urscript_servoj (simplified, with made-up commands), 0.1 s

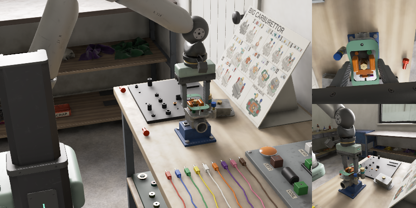R joints 90 19 -1 106 0 56 89, 38 -476 967, 0 0 -100, 0 100 0, 56. Torso joints 462. Camera -1285 -23 1649, 87 -22 -44, -26 -96 -3
servoj([1.5659, 0.3231, -0.0119, 1.8436, 0.0060, 0.9732, 1.5572])
rq_move(125)
set_torso([0.462])

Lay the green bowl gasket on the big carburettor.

servoj([1.5651, 0.3278, -0.0128, 1.8477, 0.0065, 0.9647, 1.5568])
rq_move(126)
